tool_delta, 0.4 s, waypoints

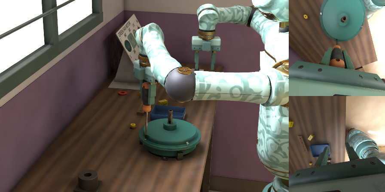R 251 610 1857, 0 100 0, 100 0 -4, 52. L 18 598 1471, -2 100 -1, 57 0 -82, 32. Base. Camera 801, 0 37 93, 100 -1 0

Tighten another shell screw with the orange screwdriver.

R500499500500499500500 L497500507500500614491 B500500501
